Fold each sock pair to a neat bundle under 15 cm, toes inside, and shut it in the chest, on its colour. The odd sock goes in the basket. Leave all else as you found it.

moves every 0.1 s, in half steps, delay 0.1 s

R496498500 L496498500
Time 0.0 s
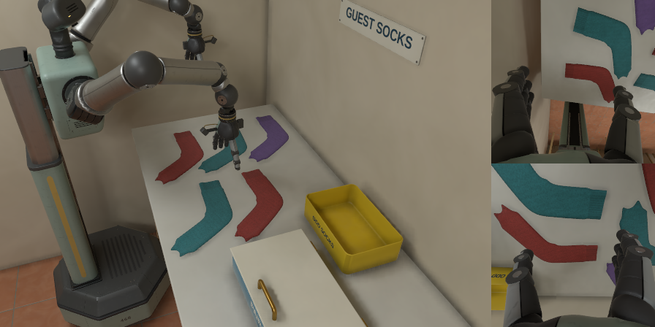C536 R481710553499600500457500590126t500425645i523574647m500574647r477574647e429609506 L446677667500600500543500410126t500576645i523426647m500426647r477426647e370593683

E510496
E536486
E568473
E595463
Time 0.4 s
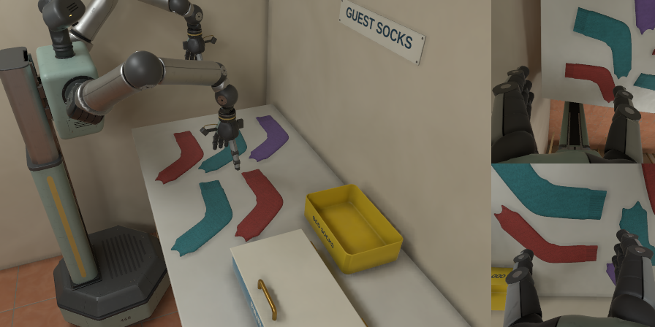C536 R481710553499600500457500590126t500425645i523574647m500574647r477574647e429609506 L446677667500600500543500410126t500576645i523426647m500426647r477426647e370593683

E604459
E591464
E560476
hold
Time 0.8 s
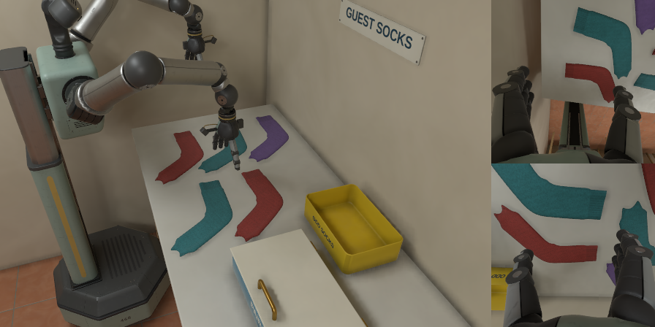C536 R481710553499600500457500590126t500425645i523574647m500574647r477574647e429609506 L446677667500600500543500410126t500576645i523426647m500426647r477426647e370593683

hold
hold
hold
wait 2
R497496501
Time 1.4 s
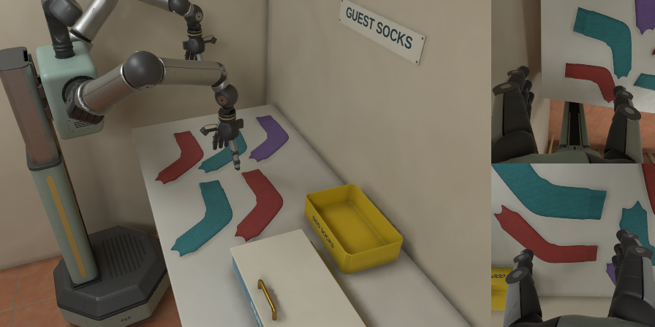C536 R481710553499600500457500590126t500425645i523574647m500574647r477574647e429609506 L446677667500600500543500410126t500576645i523426647m500426647r477426647e370593683

R497490501e504492506 L497492501e505494498
R497474501e505478504 L497476501e505480498
R497458501e505462504 L497460501e504464497
R497448501e502454505 L496448500e503456495
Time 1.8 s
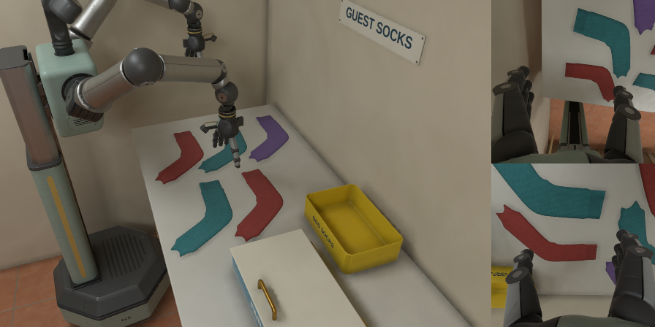C536 R481707553499600500457500590126t500425645i523574647m500574647r477574647e429607506 L447674667500600500543500410126t500576645i523426647m500426647r477426647e370591683

R497444501e501452507 L495444502e503456495
R496450500e502456505 L497450501e503460495
R497456501e503458504 L497456501e504460495
R497458501e505460504 L497460501e505460498
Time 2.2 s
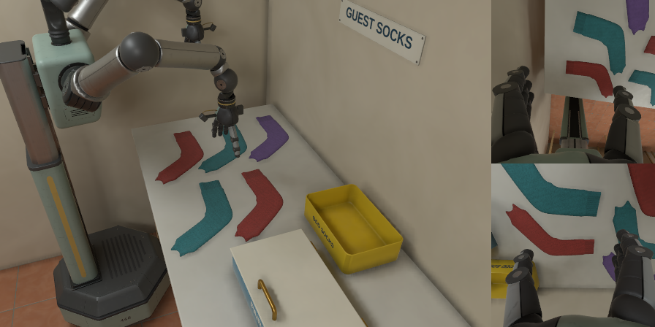C536 R481695553499600500457500590126t500425645i523574647m500574647r477574647e428594506 L446662667500600500543500410126t500576645i523426647m500426647r477426647e370579683

R497466501e507462503 L497466501e507464503
R496482500e507478503 Le507480503
hold
hold
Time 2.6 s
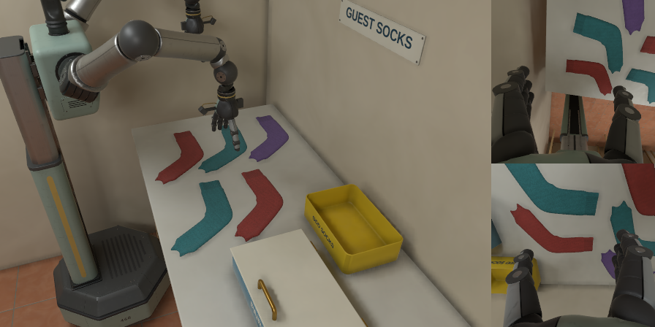C536 R481691553499600500457500590126t500425645i523574647m500574647r477574647e429589506 L446658667500600500543500410126t500576645i523426647m500426647r477426647e370573683

hold
L496496500
hold
R498496499501502498500
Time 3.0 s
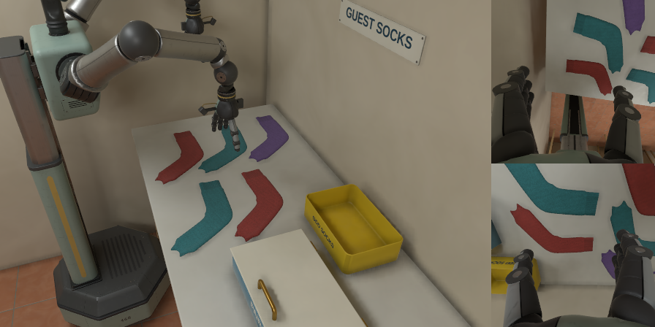C536 R481691553499600500457500590126t500425645i523574647m500574647r477574647e429589506 L447658667500600500543500410126t500576645i523426647m500426647r477426647e370573683

R502498492501506498500
R503500479504512497500
R506500468505520494500e485510471
R507502457509528491500e478514458
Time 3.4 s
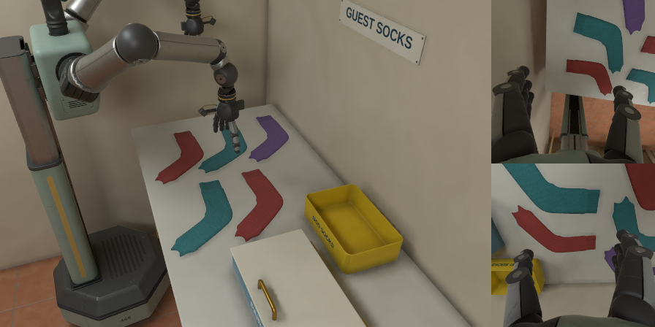C536 R483691550501600502463499593126t500425645i523574647m500574647r477574647e428590504 L447658668500600500543500410126t500576645i523426647m500426647r477426647e370573683

R506508450511534490500e472522447
R505516447515540492500e471536440
R503524451517544492500e468546436
R500534458519548493500e466558435
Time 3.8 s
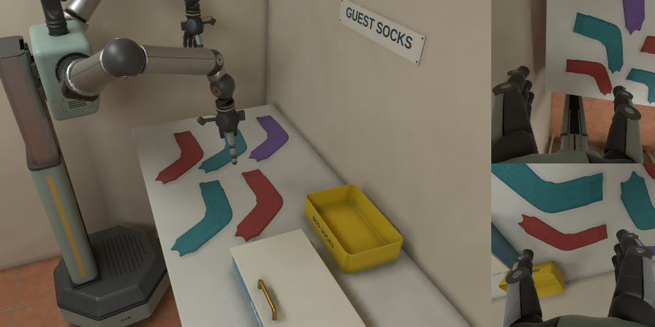C536 R485694539509599510489491599126t500425645i523574647m500574647r477574647e422596492 L446657667500600500543500410126t500576645i523426647m500426647r477426647e370573683

R496544471522550495500e467570438
R493554488526550497500e468582441
R490558511529546499500e478590454
R488562534530542501500e484598464
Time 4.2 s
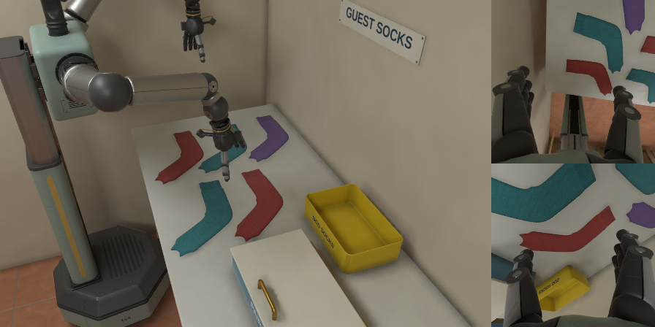C536 R485704535517596523524473593126t500425645i523574647m500574647r477574647e414611478 L447657667500600500543500410126t500576645i523426647m500426647r477426647e370574683

R486562558531540504500e491606473
R485558579532536506500e502610487
R484548599533532509500e508610502
R483538609531526510500e517604515
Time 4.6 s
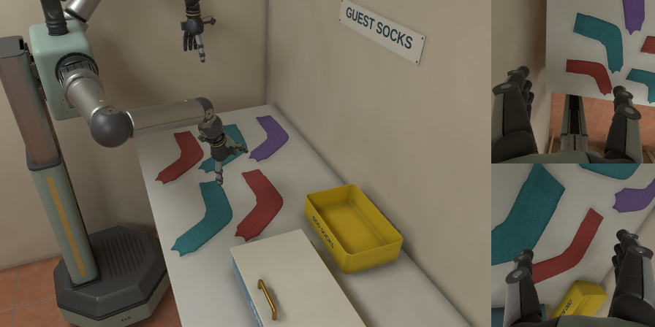C536 R482717549522589539551455574126t500425645i523574647m500574647r477574647e412633472 L447658667500600500543500410126t500576645i523426647m500426647r477426647e370573684

R481528619529522509500e522594524
R482514622527518508500e526580530
R480508612523514508500e529568536
R479500605521510508500e526558534
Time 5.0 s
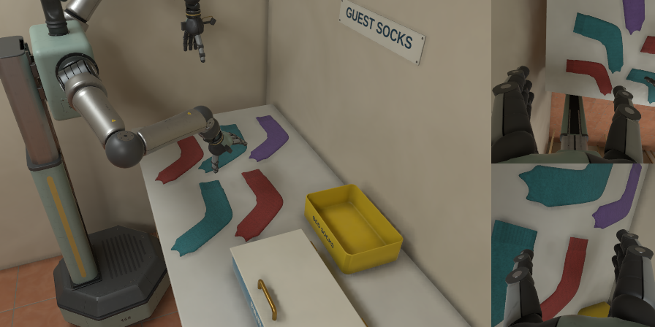C536 R479723575523581553565446554126t500425645i523574647m500574647r477574647e416652477 L447658667500600500543500410126t500576645i523426647m500426647r477426647e370573683

R480494588517506506500e524544534
R482494571514504504500e521532530
R487494551510504502500e516522523
R491496529
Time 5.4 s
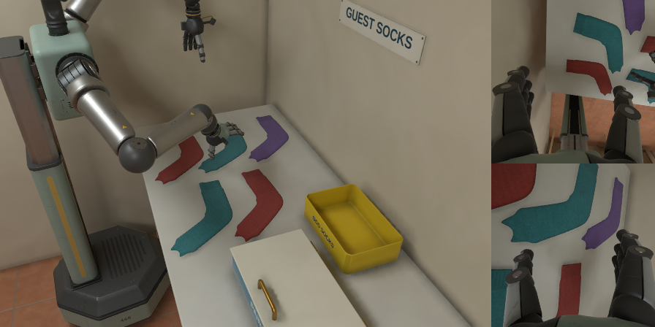C536 R476722594523575562570443544126t500425645i523574647m500574647r477574647e422663485 L447657667500600500543500410126t500576645i523426647m500426647r477426647e370573683

R495496511
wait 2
R496498500
hold
B501494498
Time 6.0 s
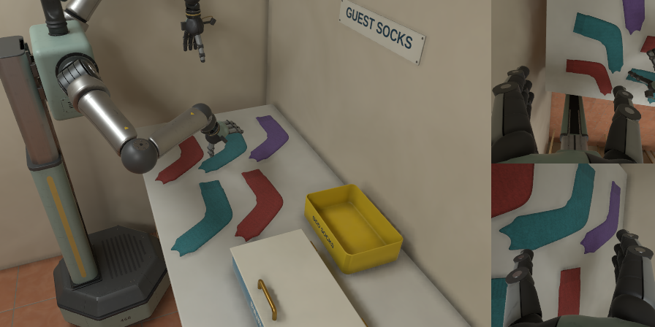C536 R475722595523575562570443543126t500425645i523574647m500574647r477574647e422663485 L447658667500600500543500410126t500576645i523426647m500426647r477426647e370573683

B503482495
B506469491
B508458488
B510449485
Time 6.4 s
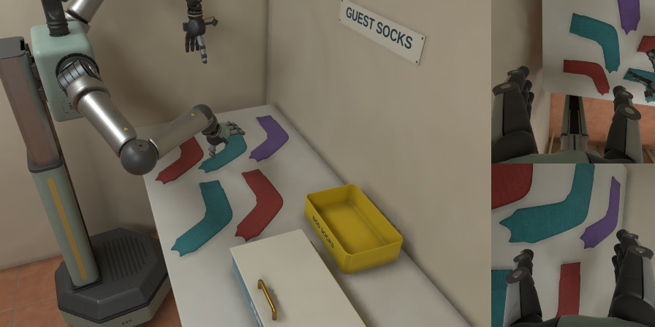C536 R478722589524575561570443543126t500425645i523574647m500574647r477574647e425663478 L450657662501600500542499409126t500576645i523426647m500426647r477426647e376573677

B510446484
B510446484
B509451485
B508457487
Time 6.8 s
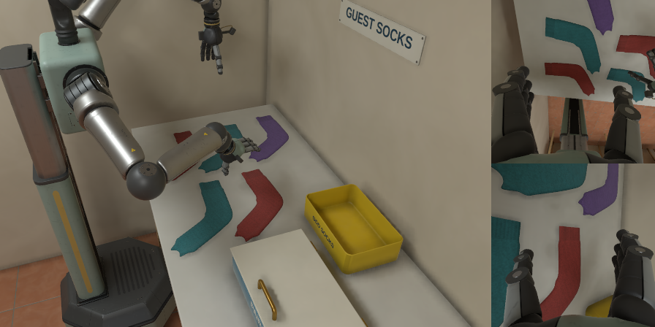C536 R493723561526575561573443539126t500425645i523574647m500574647r477574647e433663455 L469658635500600501538501407126t500576645i523426647m500426647r477426647e393573656

B506469490
B504481494
hold
hold
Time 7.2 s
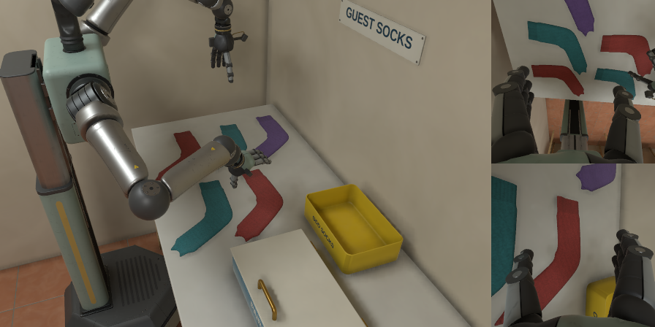C536 R500722544528575560574443536126t500425645i523574647m500574647r477574647e437664440 L478658618500600501535501406126t500576645i523426647m500426647r477426647e403573643

hold
hold
hold
hold
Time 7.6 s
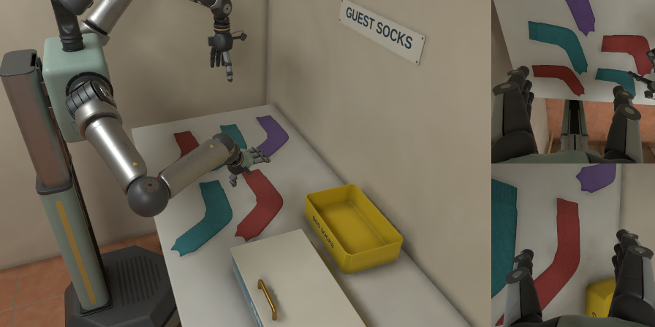C536 R499722546528575560573443537126t500425645i523574647m500574647r477574647e437664440 L477657621500600500535500406126t500576645i523426647m500426647r477426647e403573643

hold
hold
hold
hold
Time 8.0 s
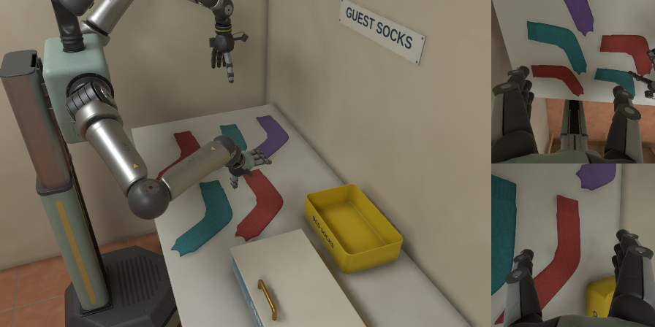C536 R500722544528575560574443536126t500425645i523574647m500574647r477574647e437663440 L478658619500600500535500406126t500576645i523426647m500426647r477426647e404573642

R495498502498500499500t500502500i500498500m500498500r500498500 L497500501500498500500t500497500i500503500m500503500r500503500
R493500506496498499500t500506500i500494500m500494500r500494500 L497504501500494500500t500494500i500506500m500506500r500506500
R488502515494498500500t500509500i500491500m500491500r500491500 L497510508500488500500t500491500i500509500m500509500r500509500
R482504521489496500500t500510500i500490500m500490500r500490500 L497516514500482500500t500490500i500510500m500510500r500510500
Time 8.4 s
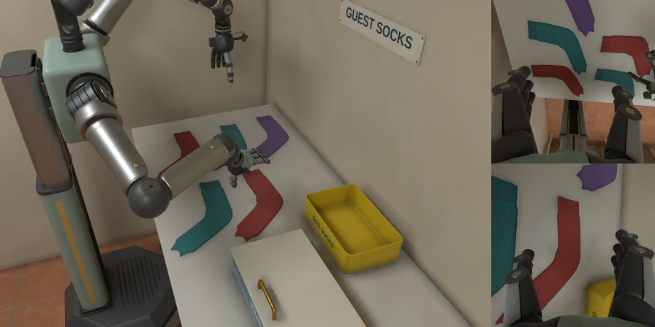C536 R499722545528576559573443538126t500427645i523571647m500571647r477571647e438664441 L478658619500600500537500407126t500573645i523429647m500429647r477429647e404574642

R476506532487494501500t500510500i500490500m500490500r500490500 L495528524500468500500t500490500i500510500m500510500r500510500
R474506537487494501500t500508500i500490500m500490500r500490500 L496540533500454500500t500492500i500510500m500510500r500510500
R472506541486494503500t500506499i500489499m500489499r500489499 L498550540500442500500t500494500i500511500m500511500r500511500
R473506539487496506500t500506499i500489499m500489499r500489499 L497554542500438500500t500494500i500511500m500511500r500511500
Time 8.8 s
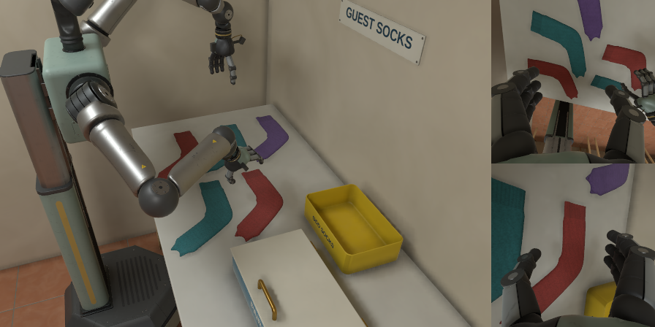C536 R495724551526581553572447545102t500439646i523558647m500558647r477558647e443669447 L478664624500600500558500418102t500561646i523442647m500442647r477442647e406578648

R473508539488496509500t500506500i500489500m500489500r500489500 L497556544500434500500t500493500i500511500m500511500r500511500
R473508539490496509500t500508499i500489500m500489500r500489500 L497556542501434498500t500492499i500511500m500511500r500511500
R472506541490494509500t500509499i500489500m500489500r500489500e538506552 L497558542501432498500t500492499i500511500m500511500r500511500
R475506540490494509500t500510500i500489500m500489500r500489500e542492549 L495558543500434500500t500491500i500512500m500512500r500512500
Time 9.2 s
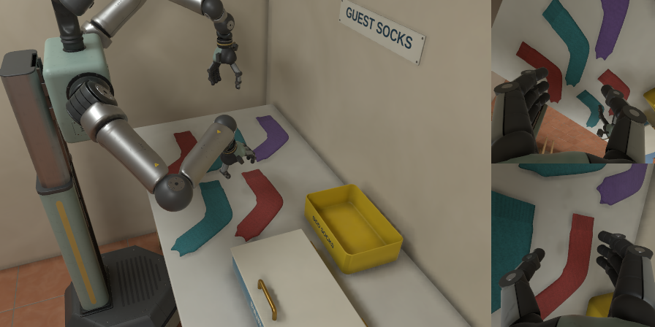C536 R489726559519586547573456552082t500445645i523545647m500545647r477545647e450673458 L478677633500600500589500454082t500554646i523455647m500455647r477455647e408587657

R475508540490496509500t500510500i500489500m500489500r500489500e541486551 L497558544500434500500t500491500i500512500m500512500r500512500
R473508539489496507500t500510500i500489500m500489500r500489500e538486552 L497556542500434500500t500490500i500511500m500511500r500511500
R473506539490494505500t500510500i500495500m500495500r500495500e538484554 L497556542500434500500t500490500i500505500m500505500r500505500
R473508539488494504500t500510500i500495500m500495500r500495500e539482557 L497558542500432500500t500490500i500504500m500504500r500504500
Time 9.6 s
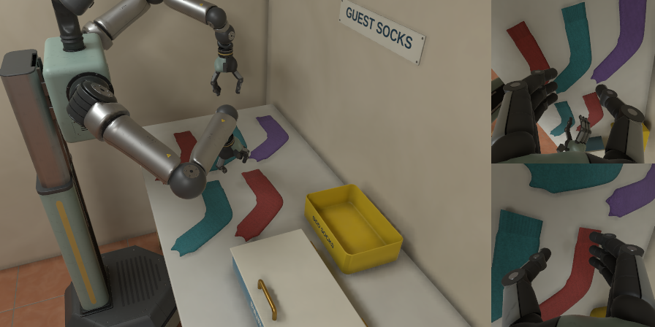C536 R483728569511591540573465558056t500457645i523530647m500530647r477530647e460670471 L478691643499600500600501509056t500543645i523470647m500470647r477470647e410599667

R473508539488494504500t500511500e536480560 L497556542501432498500t500489500
R473506539488494504500t500503500i500498500m500498500r500498500e532480563 L497556542501434498500t500496500
R473506539486494503500t500515497i500491498m500491498r500491498e533474567 L497556542500434500500t500491498i500506499m500506499r500506499
R473508539486494503500t500502500i500499500m500499500r500499500e530472569 L497556542500434500500t500498500i500501500m500501500r500501500
